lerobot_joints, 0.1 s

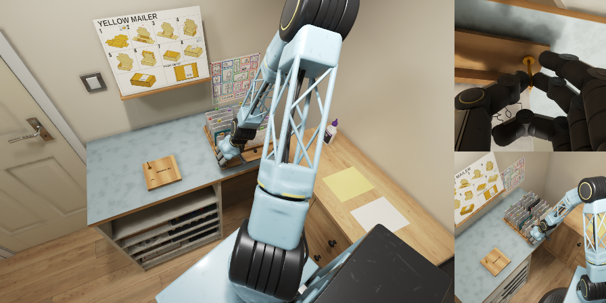R joints 57 41 23 130 -8 -4 -115, 543 -274 61, 36 4 -93, 12 99 9, 1, tips 0 -12 176, 30 19 178, 0 12 179, -30 -25 119. Torso joints 618. Camera 1 154 906, 51 -41 -76, -63 -78 0
{"j1.pos": 56.5, "j2.pos": 41.0, "j3.pos": 22.8, "j4.pos": 130.2, "j5.pos": -7.8, "j6.pos": -3.6, "j7.pos": -114.9, "grip.pos": 1, "thumb_x.pos": 0.0, "thumb_y.pos": -12.5, "thumb_z.pos": 175.9, "index_x.pos": 30.3, "index_y.pos": 18.7, "index_z.pos": 178.2, "middle_x.pos": 0.0, "middle_y.pos": 11.9, "middle_z.pos": 178.5, "ring_x.pos": -30.3, "ring_y.pos": -25.1, "ring_z.pos": 119.0, "t1.pos": 617.7}

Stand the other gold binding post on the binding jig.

{"j1.pos": 56.5, "j2.pos": 39.8, "j3.pos": 23.2, "j4.pos": 130.6, "j5.pos": -7.6, "j6.pos": -3.1, "j7.pos": -114.4, "grip.pos": 0, "thumb_x.pos": 0.0, "thumb_y.pos": -6.8, "thumb_z.pos": 173.4, "index_x.pos": 30.3, "index_y.pos": 18.4, "index_z.pos": 178.1, "middle_x.pos": 0.0, "middle_y.pos": 2.2, "middle_z.pos": 174.6, "ring_x.pos": -30.3, "ring_y.pos": -25.4, "ring_z.pos": 119.5, "t1.pos": 617.8}
